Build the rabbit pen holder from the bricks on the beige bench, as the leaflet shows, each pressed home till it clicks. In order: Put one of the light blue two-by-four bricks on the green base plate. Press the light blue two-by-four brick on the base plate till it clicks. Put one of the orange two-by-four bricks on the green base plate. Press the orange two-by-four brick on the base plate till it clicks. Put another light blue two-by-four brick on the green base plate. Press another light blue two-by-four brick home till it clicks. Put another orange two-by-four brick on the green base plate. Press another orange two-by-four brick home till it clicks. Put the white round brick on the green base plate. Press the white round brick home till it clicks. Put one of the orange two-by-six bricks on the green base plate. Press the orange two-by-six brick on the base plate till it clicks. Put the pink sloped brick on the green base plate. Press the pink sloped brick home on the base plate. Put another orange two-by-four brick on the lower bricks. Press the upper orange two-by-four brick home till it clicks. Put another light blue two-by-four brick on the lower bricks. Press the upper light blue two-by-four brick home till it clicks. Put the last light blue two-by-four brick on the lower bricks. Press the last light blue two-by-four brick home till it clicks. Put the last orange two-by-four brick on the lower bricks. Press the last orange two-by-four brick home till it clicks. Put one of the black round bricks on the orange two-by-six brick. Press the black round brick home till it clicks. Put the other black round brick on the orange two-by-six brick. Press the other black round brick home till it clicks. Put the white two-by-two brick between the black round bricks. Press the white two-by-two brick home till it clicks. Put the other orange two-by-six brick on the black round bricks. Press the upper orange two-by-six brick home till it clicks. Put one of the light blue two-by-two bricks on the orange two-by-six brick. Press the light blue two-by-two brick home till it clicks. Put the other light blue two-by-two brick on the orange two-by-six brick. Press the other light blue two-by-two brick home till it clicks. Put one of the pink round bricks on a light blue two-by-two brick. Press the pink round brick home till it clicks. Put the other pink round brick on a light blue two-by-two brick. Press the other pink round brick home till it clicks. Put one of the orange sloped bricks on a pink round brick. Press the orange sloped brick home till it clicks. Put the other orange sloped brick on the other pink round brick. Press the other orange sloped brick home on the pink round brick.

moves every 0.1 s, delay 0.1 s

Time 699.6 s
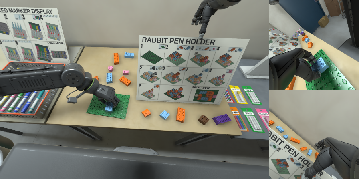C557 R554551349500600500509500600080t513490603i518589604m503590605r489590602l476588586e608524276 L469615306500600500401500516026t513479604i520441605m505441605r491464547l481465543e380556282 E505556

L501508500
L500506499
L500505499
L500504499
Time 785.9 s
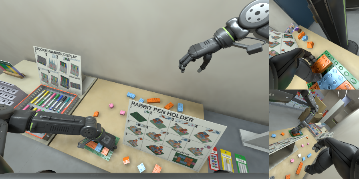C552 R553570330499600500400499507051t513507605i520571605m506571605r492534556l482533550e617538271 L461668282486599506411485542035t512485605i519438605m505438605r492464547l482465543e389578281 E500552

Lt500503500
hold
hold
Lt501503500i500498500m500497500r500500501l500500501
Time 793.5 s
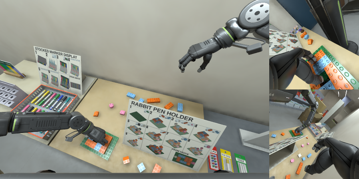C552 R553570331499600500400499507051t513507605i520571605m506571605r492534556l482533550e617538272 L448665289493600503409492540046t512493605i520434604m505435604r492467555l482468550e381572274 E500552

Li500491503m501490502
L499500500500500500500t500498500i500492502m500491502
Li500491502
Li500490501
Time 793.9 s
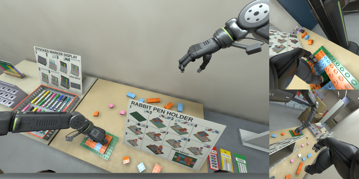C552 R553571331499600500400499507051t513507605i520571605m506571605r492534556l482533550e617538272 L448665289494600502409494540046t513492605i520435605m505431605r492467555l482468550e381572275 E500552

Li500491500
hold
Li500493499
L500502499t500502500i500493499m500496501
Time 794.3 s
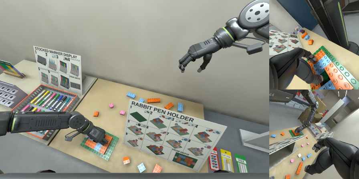C552 R553570330499600500400499507051t513507605i520571605m506571605r492534556l482533550e617538271 L448665288494600502409494540049t513491605i520429606m505428606r492467555l482468550e381571274 E500552

Li500501500
Li500504500
Li500505500m500496501
L499501500
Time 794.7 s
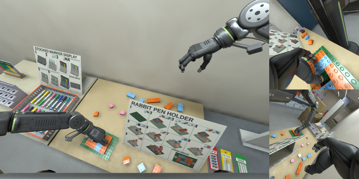C552 R553570330499600500400499507051t513507605i520571605m506571605r492534556l482533550e617538271 L448665288494600502409494540052t513492605i520426606m505428605r492467555l482468550e381571274 E500552

R500500499 L499498500
L500495499
L503495497501500502500
L506496496502500503500m500502499
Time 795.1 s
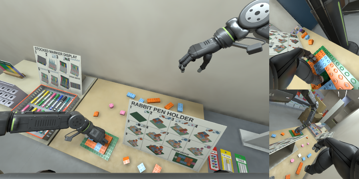C552 R553570330499600500400499507051t513507605i520571605m506571605r492534556l482533550e617538271 L448664288494600502409493540053t513492605i520429606m505425606r492467555l482468550e381571273 E500552

L506499496m500503499
L504502497m500503499
L502505498
L500508499501500500500m500501500
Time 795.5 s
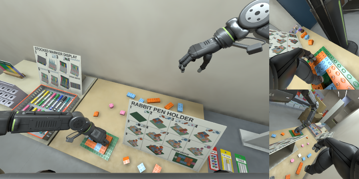C552 R553570330499600500400499507051t513507605i520571605m506571605r492534556l482533550e617538271 L450664287491600504409490540052t513493605i520429606m505428605r492467555l482468550e381571274 E500552

L500512499
L500516499
L499519499
L498522500
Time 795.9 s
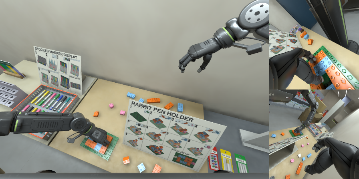C552 R553571330499600500400499507051t513507605i520571605m506571605r492534556l482533550e617538271 L450666288492600504409491540048t513493605i520432605m505432604r492467555l482468550e382572275 E500552

L497522500i501494501m500495503
L499501501500500500500t500499500i501493501
Li501491501m500492504
Li501490501m500491504
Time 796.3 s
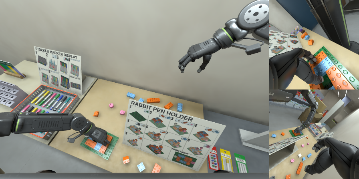C552 R553571331499600500400499507051t513507605i520571605m506571605r492534556l482533550e617538272 L450666288495600503409495540045t513492605i520434605m505434604r492467555l482468550e382573275 E500552

Li501491500m499491503
Lm499492502
L500501499
Li500495500
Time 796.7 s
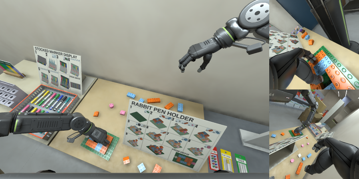C552 R553570330499600500400499507051t513507605i520571605m506571605r492534556l482533550e617538271 L451666288495600503409494540050t513492605i520429605m505430606r492467555l482468550e382573274 E500552

Lt500501500i500495500m499494501
L499501499
L499501499i500497500
L499501499i500498500m500496500
L499500500i500499500m500497500
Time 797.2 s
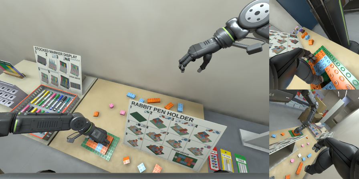C552 R553570330499600500400499507051t513507605i520571605m506571605r492534556l482533550e617538271 L450665288494600504409493540054t513492605i520425606m505426606r492467555l482468550e382572274 E500552

L499498500i501500500m500498500
L499494499i500501500m500499500
L499489499i500502500m500501500
L500483500t500499500i500501500m500500499
L504478507500499500500i500504500m500505499
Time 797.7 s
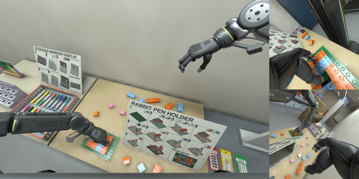C552 R553570330499600500400499507051t513507605i520571605m506571605r492534556l482533550e617538271 L450664288494600504409493540054t513493605i520426605m505425606r492467555l482468550e381572273 E500552

L510476515t500500499i500499500m500500499
L517480529499498499500t501489499i499505500m500505499r500499499e511495519
L524487541499497498500t500499500i500501500m500502500r499500500e520501529
L529495550499496498500t500491500i500505500m500505500e527505535
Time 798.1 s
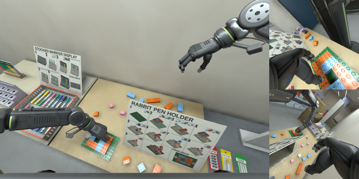C552 R553570330499600500400499507051t513507605i520571605m506571605r492534556l482533550e617538271 L453657292494600503408493539049t513490604i520428606m505428605r492466555l482468550e381569275 E500552

L531499553499495498500t499504501i500501500m500501501r500500501
L532501554499495498500t500504500
L531502554500495498500i500499500
L531504553500495498500
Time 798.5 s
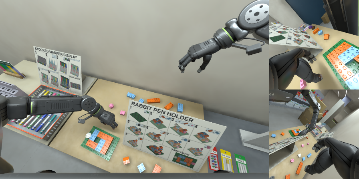C552 R553571330499600500400499507051t513507605i520571605m506571605r492534556l482533550e617538270 L462656309496600501406496535045t512488605i520431606m505431605r492466555l482468550e390572286 E500552

L531505553500495498500t500501500e541514528
L529511549500495498500
L525516544
L517520530501497499500
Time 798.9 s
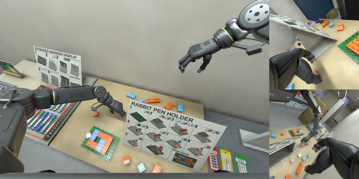C552 R553571330499600500400499507051t513507605i520571605m506571605r492534556l482533550e617538270 L472658327498600499404498530048t513491604i520431606m505430606r492466556l482468550e403577295 E500552

L509520516
L503515505
hold
L499503499
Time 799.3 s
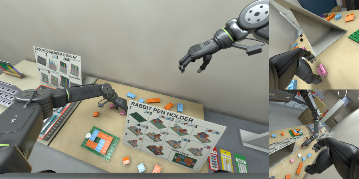C552 R553571330499600500400499507051t513507605i520571605m506571605r492534556l482533550e617538270 L477664334499600499404499527048t513491605i520431606m505430606r492466556l482468550e412582297 E500552

hold
hold
hold
hold
hold
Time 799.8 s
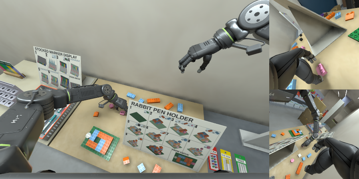C552 R553571330499600500400499507051t513507605i520571605m506571605r492534556l482533550e617538270 L477665334499600500404499527048t513491605i520431606m505430606r492466556l482468550e412583297 E500552

L499499499
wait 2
L498504499500500499500
L498509499
L498515499
L499517499
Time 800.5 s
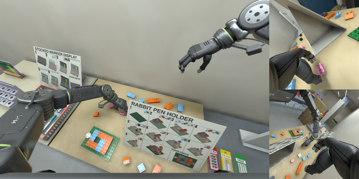C552 R553571330499600500400499507051t513507605i520571605m506571605r492534556l482533550e617538270 L477666335499600500404499527048t513491605i520431606m505430606r492466556l482468550e412584297 E500552

L499515499
L499511499
L499506499
hold
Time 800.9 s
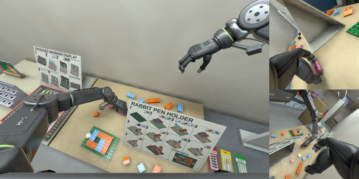C552 R553571330499600500400499507051t513507605i520571605m506571605r492534556l482533550e617538270 L476672335500600500404500527048t513491605i520431606m505430606r492466556l482468550e415587296 E500552

hold
Lt500497500i500502500m500503500
Lt500495500
L500500499t501480497i499509499m500510498r500500498l500499499
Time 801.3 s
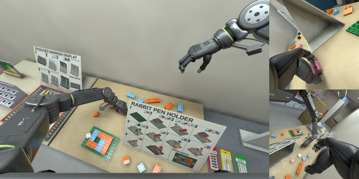C552 R553571330499600500400499507051t513507605i520571605m506571605r492534556l482533550e617538270 L476672335500600500404500527045t513490605i520432606m505432606r492466556l482468550e415588296 E500552

Lt500499500i500501500m500501500r499500500l500500501
Lt501487497i500508499m500508498r500500499l500500499
Lt502476492i499515497m500515496r500500498l500500498
L499499499t505461481i498523493m500522491l501500498
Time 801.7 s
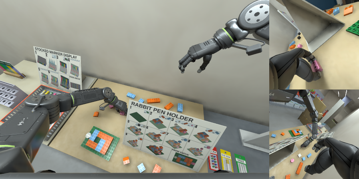C552 R553571330499600500400499507051t513507605i520571605m506571605r492534556l482533550e617538270 L476673335500600500404500527028t513479603i520438605m505439605r492466555l482467549e415588296 E500552

Lt504462480r500500498l501499498
Lt505461479i498523493m499522491r500500498l501499498
Lr500500498
Lr500500498l500500498
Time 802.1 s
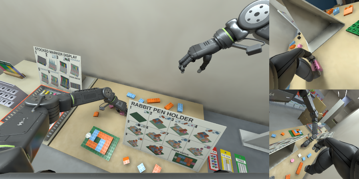C552 R553571330499600500400499507051t513507605i520571605m506571605r492534556l482533550e617538270 L476673335500600500404500527025t513478604i520440605m507440605r492466552l483466546e415588296 E500552

Lt504464482i498520493m497520492r500500498l500500498
Lt503468486i498517495m497518493r500500498
Lt503472488i498515495m498516494r500499498l500499498
Lt503475490i498513496m500514495
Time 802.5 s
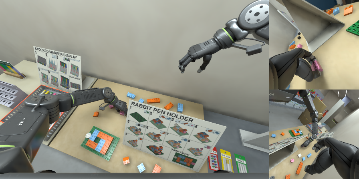C552 R553571330499600500400499507051t513507605i520571605m506571605r492534556l482533550e617538270 L476673335500600500404500527025t513478604i520440605m504440605r492466549l482466544e415588296 E500552

Lt502477492i499513497m500513496r500499499
Lt502476492r500499499
L499492499500497499500t502474490l500499500
L498480498500492499500e485485502
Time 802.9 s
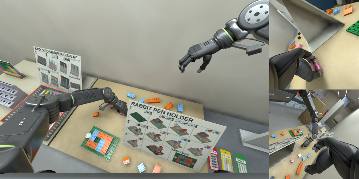C552 R553571330499600500400499507051t513507605i520571605m506571605r492534556l482533550e617538270 L476672335500600500404500527026t514479604i520440605m504441605r492465548l482465543e415588296 E500552

L495473495500483500500t501476492i499512497m500512496r499499499
L489472490500474500500
L484478485500466500500
L480485482500462499500
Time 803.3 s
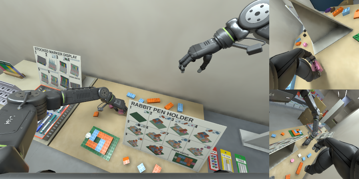C552 R553571330499600500400499507051t513507605i520571605m506571605r492534556l482533550e617538270 L474665333499600500400499507026t513479604i520440605m505441605r491464547l482464543e407581295 E500552

L479491481500462499500
L482495480499465498500e474483485
L485497480498467497500
L484500479499466498500
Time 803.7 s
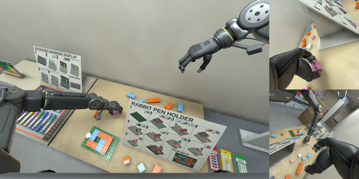C552 R553571330499600500400499507051t513507605i520571605m506571605r492534556l482533550e617538270 L468662328499600500406499466026t513479604i520440605m505441605r491464547l482464543e397571292 E500552

L480504481500463499500
L478511484501461500500t502475491
L480519487502461500500
L486523492502471500500
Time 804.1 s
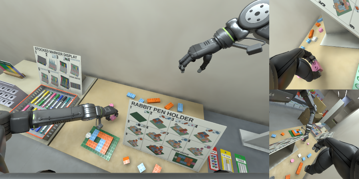C552 R553571330499600500400499507051t513507605i520571605m506571605r492534556l482533550e617538271 L462664321501600499427499431026t513479604i520440605m505441605r491464547l482464543e388582277 E500552

L493524496
L497519499
L499513499
hold
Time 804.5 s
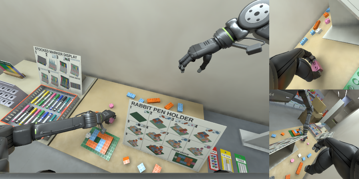C552 R553571330499600500400499507051t513507605i520571605m506571605r492534556l482533550e617538271 L459671320501600500442501418026t513479604i520440605m505441605r491464547l482464543e388591269 E500552

hold
hold
hold
Lt502474491i498513497m500513495
hold
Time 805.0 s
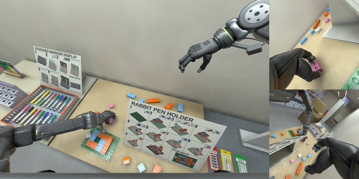C552 R553571330499600500400499507051t513507605i520571605m506571605r492534556l482533550e617538271 L459672320501600500442501418026t513479604i520440605m505441605r491464547l482464543e388592268 E500552

Lt501485496i499507499m500507498
L500499499t500499500i501501500m500501500
Lt500501500i501499500m500499500
Lt500501500i500498500m500499500
